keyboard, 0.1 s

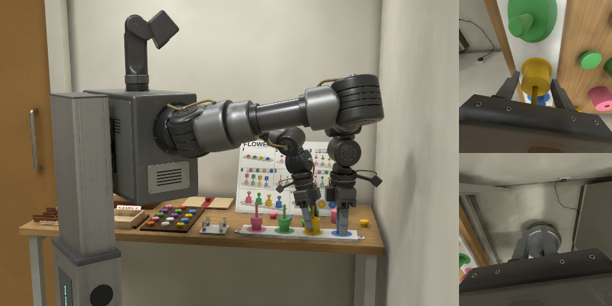R 295 432 1314, 1 100 0, -2 0 -100, 24. L 275 526 1667, 22 97 -11, 45 0 89, 63. Base. Camera 574, 0 17 99, 100 1 0

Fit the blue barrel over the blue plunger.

L> r18
